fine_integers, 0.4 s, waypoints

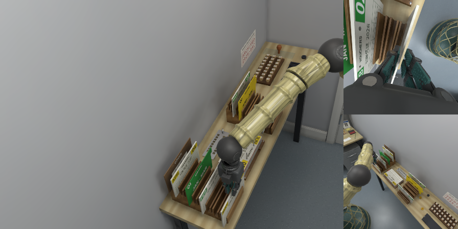R 715 114 144, 0 0 -100, -100 1 0, 15. Base. Camera 367 791 1317, 46 -55 -70, -85 -49 -17
71521,11446,14430,-22143,22274,-52,1502,0,0,0

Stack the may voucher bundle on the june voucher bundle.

71540,11465,13007,-22098,22260,66,1500,-1,2,-3
